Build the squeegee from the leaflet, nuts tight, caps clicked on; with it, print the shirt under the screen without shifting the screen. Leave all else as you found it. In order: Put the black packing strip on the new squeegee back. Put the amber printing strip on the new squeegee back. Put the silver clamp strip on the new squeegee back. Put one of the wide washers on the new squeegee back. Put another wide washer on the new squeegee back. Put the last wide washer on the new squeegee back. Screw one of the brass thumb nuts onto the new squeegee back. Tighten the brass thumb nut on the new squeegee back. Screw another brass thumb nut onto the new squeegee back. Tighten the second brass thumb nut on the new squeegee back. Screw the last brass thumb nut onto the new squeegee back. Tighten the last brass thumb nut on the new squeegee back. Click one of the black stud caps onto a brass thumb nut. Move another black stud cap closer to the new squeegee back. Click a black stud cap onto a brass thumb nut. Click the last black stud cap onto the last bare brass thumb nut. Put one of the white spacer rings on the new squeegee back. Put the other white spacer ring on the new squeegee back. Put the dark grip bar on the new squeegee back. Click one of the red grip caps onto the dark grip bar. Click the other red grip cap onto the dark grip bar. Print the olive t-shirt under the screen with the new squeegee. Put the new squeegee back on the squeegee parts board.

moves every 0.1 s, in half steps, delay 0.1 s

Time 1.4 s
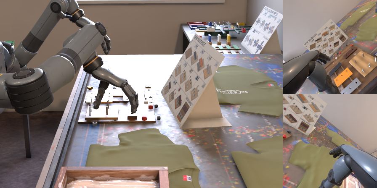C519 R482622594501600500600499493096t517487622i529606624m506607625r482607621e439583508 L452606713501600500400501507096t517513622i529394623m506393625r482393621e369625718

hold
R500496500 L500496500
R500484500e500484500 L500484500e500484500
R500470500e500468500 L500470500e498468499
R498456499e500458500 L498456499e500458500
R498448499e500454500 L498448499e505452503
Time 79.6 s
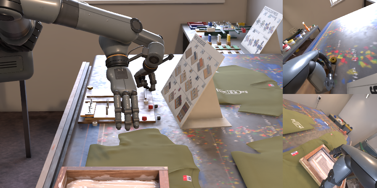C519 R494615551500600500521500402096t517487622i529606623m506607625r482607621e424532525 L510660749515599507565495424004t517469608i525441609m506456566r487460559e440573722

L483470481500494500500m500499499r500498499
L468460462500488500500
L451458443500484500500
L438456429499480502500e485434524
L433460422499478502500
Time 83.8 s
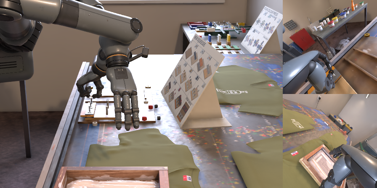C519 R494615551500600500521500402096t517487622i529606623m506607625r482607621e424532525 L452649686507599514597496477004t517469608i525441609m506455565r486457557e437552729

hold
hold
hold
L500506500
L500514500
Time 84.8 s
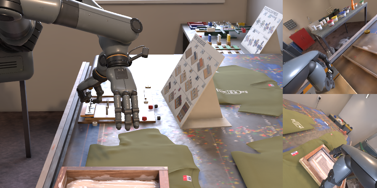C519 R494615551500600500521500402096t517487622i529606623m506607625r482607621e424532525 L452654686507599514597496477004t517469608i525441609m506455565r486457557e438556728

Lt500503500i500497500
Lt500503500i500495500m500501504r500501503
Lt500501500m500501507r500501505
L500498500m500501507r500501505
L500492500m500500506r500501505
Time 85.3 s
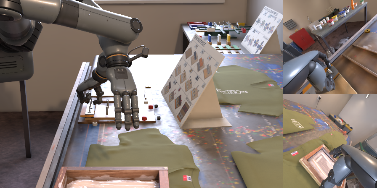C519 R494615551500600500521500402096t517487622i529606623m506607625r482607621e424532525 L452654686507599514597496477009t517472608i525436609m506456570r487458561e438556728

L500484500r500501504
L500466500r500501503
L500454500m500500501
L500460500r500500501
L500476500
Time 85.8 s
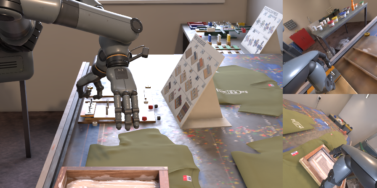C519 R494615551500600500521500402096t517487622i529606623m506607625r482607621e424532525 L452647686507599514597496477009t517472608i526436609m506456574r487460566e436551730

hold
L500498500
hold
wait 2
Lt500503504i500496506m500500505
Lt499513512i501483514m500495522
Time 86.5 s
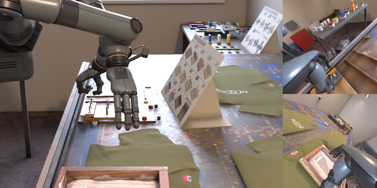C519 R494615551500600500521500402096t517487622i529606623m506607625r482607621e424532525 L452645686507599514597496477009t517472608i526436609m506456575r487460566e436550730

Lt500526516i503468515m500473543
Lt500536510i503468508m500448543
Li502476500m500447527
Lm500461507
Lt500506499m500481500
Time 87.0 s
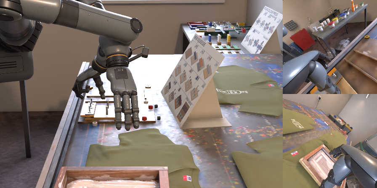C519 R494615551500600500521500402096t517487622i529606623m506607625r482607621e424532525 L452645686507599514597496477092t517509623i529396624m506405626r487460566e436550730

hold
Lt500494501i500502501m500502500
L500498504500498500500t500487502i499508501m500510500
L499498513499496502500t500483502i499512501m500511500
L495494538497490501500t500487501i499512500m500511500
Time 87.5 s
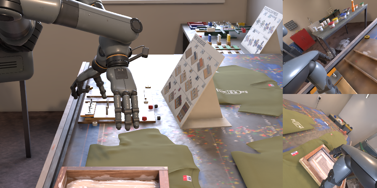C519 R494615551500600500521500402096t517487622i529606623m506607625r482607621e424532525 L452644686507599514597496478086t517503624i528401625m506400625r487460566e435550731

L491490566496484500500t500490500i499510500m500511500
L487486593493478501500t500490500i499510500m500511500
L486488609491474500500t500488500i499510500m500512500e427482567
L486494616491472500500t500489500i499510500m500512500
L488500617493472501500t500491500i499511500m500512500
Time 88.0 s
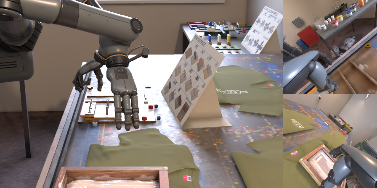C519 R494614551500600500521500402096t517487622i529606623m506607625r482607621e424532525 L450642708505599509600496496051t517485624i527418625m506417625r487460566e418546748

L485508613492472502500t500492500i499512500m500512500
L485510610492474502500t500499499i500502499m500502499
L487514602494476503500t500500499i500503499m500502499
L488518596496476503500t500500499i500502500m500501500
L491518582496480503500t500495500i500505500m500504500r500500499
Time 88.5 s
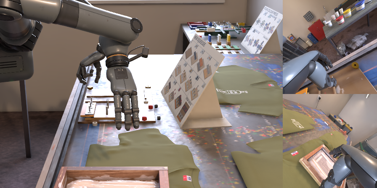C519 R493615551500600500521500402096t517487622i529606623m506607625r482607621e424532525 L447644737501600502598499521034t517479623i526428624m506428624r487460566e403549757

L493514567497484501500t500493499i500505499m500504499r500500497e487508507
L496510541497490501500t500498500i500501500m500502500r500500501
L498504520500494500500t500499500i500501500m500501500r500500501
L499502506t500502501i500498501m500500501r500500502
Li500499500
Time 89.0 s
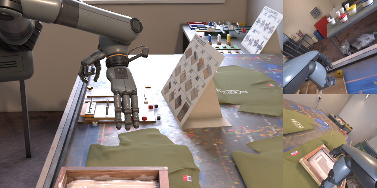C519 R494615551500600500521500402096t517487622i529606623m506607625r482607621e424532525 L446647750500600500595500532026t517474623i525432624m506432624r487460566e401551758

hold
hold
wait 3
L498506504
L497512510
L496524516
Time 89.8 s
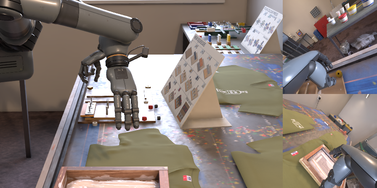C519 R494615551500600500521500402096t517487622i529606623m506607625r482607621e424532525 L446648750500600500595500532027t517476624i526431624m506432625r487460567e402551758

L495532518
L496532511
L498524504
L499516502
L500508500t500496500i500502500m500503500
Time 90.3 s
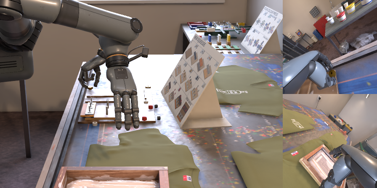C519 R494615551500600500521500402096t517487622i529606623m506607625r482607621e424532525 L445655753500600500595500532027t517476624i526431624m506432625r487460567e403555758

Lt500494500i500504500m500505500
Li500504500m500505500
Lt500495500i500504500m500506500
L500500500t500500499i500499500m500506500
Lt500496499i500501500m500502499
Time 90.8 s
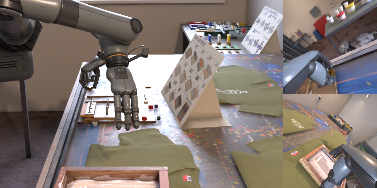C519 R494615551500600500521500402096t517487622i529606623m506607625r482607621e424532525 L445656753500600500595500532018t517471624i525435625m506437625r487460567e403556758

Lt501489497i500504499m500503498r500500498
Lt501487496i500505498m500503497r500500497
Lt501490498i500504499
Lt501490498i500505499m500505498r500500497
Lr500500497
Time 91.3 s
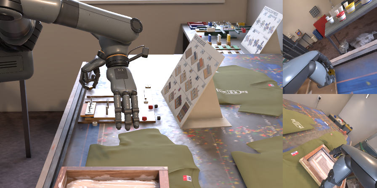C519 R494615551500600500521500402096t517487622i529606623m506607625r482607621e424532525 L445656753500600500595500532016t517469623i525435624m506437624r487460564e403556758

Lt501490497
Lm500506498r500500497
Lt501489497
L500498500i500506498r500500497
L500494500t501489497r500499497
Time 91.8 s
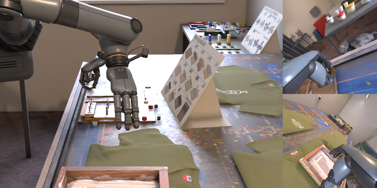C519 R494615551500600500521500402096t517487622i529606623m506607625r482607621e424532525 L445656753500600500595500532016t517468623i525435625m506437625r487459560e403556758

L500482491
L502472480500498500500t501488496m500506497
L505464457500492500500i500506498r500499499
L509458434500490500500
L513456418500488500500
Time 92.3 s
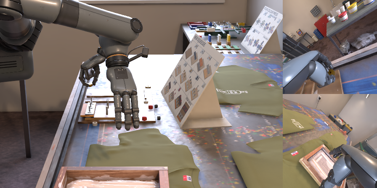C519 R494615551500600500521500402096t517487622i529606623m506607625r482607621e424532525 L446649746500600500594500535016t517469623i525435624m506437624r487458557e402551758

L513460411499486502500t501486496i499507498m500507497r500499500e508480493
L514468405497484501500e514484492
L513474402498484499500e519490490
L514482400500484500500e525494488
L515486399500486500500
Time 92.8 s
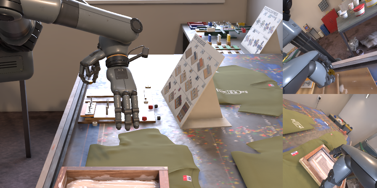C519 R494615551500600500521500402096t517487622i529606623m506607625r482607621e424532525 L449640721500600500588499547015t517468623i525435624m506438624r486457556e406548756

L512490399498486499500
L513492402498484499500
L513498407497484501500
L512504413498486499500
L511508415498488499500e542508473
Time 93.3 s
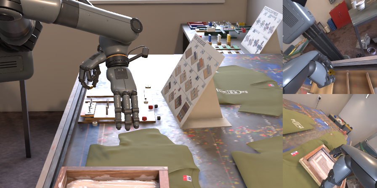C519 R494615551500600500521500402096t517487622i529606623m506607625r482607621e424532525 L451638695500600500581500559015t517468623i525435624m506438624r486457556e415549751

L511510419498488499500
L509510430500488500500
L509510443500490500500
L506506464
L502502483498498499500
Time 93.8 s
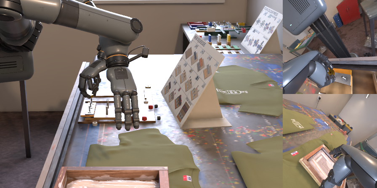C519 R494615551500600500521500402096t517487622i529606623m506607625r482607621e424532525 L454641676499600501574500567015t517468623i525435624m506438624r486457556e424552744

L500500496
hold
hold
hold
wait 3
L500504500502500501500
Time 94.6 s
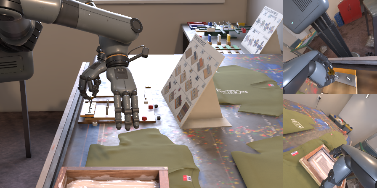C519 R494615551500600500521500402096t517487622i529606623m506607625r482607621e424532525 L454641675500600500574500567015t517468623i525435624m506438624r486457556e424552744

L500508500504500502500
L500510500504500502500
L502508501
L502504501502500501500
L499500502
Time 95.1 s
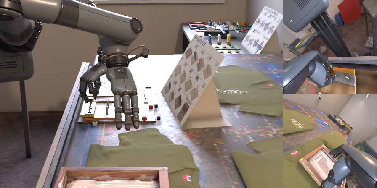C519 R494615551500600500521500402096t517487622i529606623m506607625r482607621e424532525 L454643676498600502574500567015t517468623i525435624m506438624r486457556e425553743

hold
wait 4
L500500500501500503500
L501502498503500504500
L501504498
L500506500
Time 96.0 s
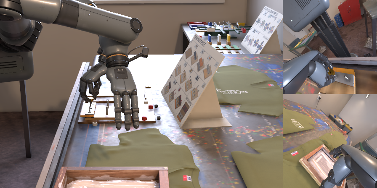C519 R494615551500600500521500402096t517487622i529606623m506607625r482607621e424532525 L454643676497600504574500567015t517468623i525435624m506438624r486457556e426553742

hold
L500504500
L500502500
hold
hold
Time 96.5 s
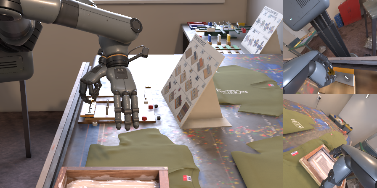C519 R494615551500600500521500402096t517487622i529606623m506607625r482607621e424532525 L454644676497600504574500567015t517468623i525435624m506438624r486457556e427553742

L500506500t502477492i499512497m500511496
L500514500t504465484i499518494m500517493
L500518500t504465483i498519493m500517492
L500516500500502500500t504465483i498520493m500519491
L500510500500510500500
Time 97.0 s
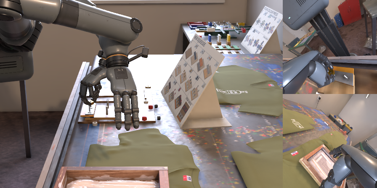C519 R494615551500600500521500402096t517487622i529606623m506607625r482607621e424532525 L454647676497600504574500567013t516467623i525436624m506437625r486457556e427555741

L498504499500520500500
L500500500500538500500t505467484
L501500498500556500500t505468485i499517493m500517492
L501502498501576498500t505469486i499516494m500516492
L499502497501590498500t504471487m500515493e545486436
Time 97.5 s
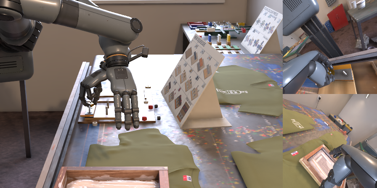C519 R494615551500600500521500402096t517487622i529606623m506607625r482607621e424532525 L454648676498600504592500538014t516467623i525436624m506438624r486457556e434556734

L499502497503602499500t504471488
L501502498503610499500i499515495m500514494
L501502498501614498500
L501502498501614498500
L500502500501614498500
